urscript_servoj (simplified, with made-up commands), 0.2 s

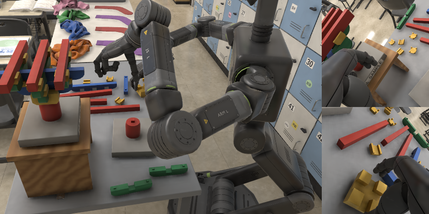R joints 71 58 -79 116 63 -52 21, 459 -171 851, 0 0 -100, 76 64 0, 85, tips 15 -3 125, 24 96 126, 6 97 125, -10 40 66, -21 39 60. L joints 97 56 -50 116 78 -106 50, 436 250 1147, 0 1 -100, -100 5 0, 92, tips 15 8 124, 24 -97 126, 6 -101 125, -10 -40 66, -21 -39 59. Torso joints 259. Base. Camera 187 936 1571, 13 -79 -60, -98 -20 5
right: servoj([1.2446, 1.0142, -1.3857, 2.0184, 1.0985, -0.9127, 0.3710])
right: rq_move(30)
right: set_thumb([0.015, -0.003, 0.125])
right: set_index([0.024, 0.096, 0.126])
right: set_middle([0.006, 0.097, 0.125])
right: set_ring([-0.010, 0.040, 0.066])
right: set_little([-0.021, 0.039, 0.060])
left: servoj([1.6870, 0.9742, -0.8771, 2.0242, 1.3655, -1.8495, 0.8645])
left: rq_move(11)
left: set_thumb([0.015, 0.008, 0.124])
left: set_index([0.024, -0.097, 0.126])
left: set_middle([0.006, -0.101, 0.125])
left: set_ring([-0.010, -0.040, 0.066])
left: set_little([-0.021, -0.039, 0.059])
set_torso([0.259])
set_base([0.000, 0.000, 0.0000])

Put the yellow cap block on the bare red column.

right: servoj([1.1990, 1.0060, -1.4022, 2.0021, 1.0373, -0.8633, 0.3844])
right: rq_move(81)
right: set_thumb([0.015, 0.008, 0.125])
right: set_index([0.024, 0.085, 0.126])
right: set_middle([0.006, 0.085, 0.125])
left: servoj([1.5709, 1.1421, -0.8580, 2.1088, 1.4358, -1.6660, 0.7084])
left: rq_move(64)
left: set_thumb([0.015, -0.005, 0.124])
left: set_index([0.024, -0.086, 0.126])
left: set_middle([0.006, -0.089, 0.125])
left: set_little([-0.021, -0.038, 0.060])
set_base([0.000, 0.000, -0.0002])
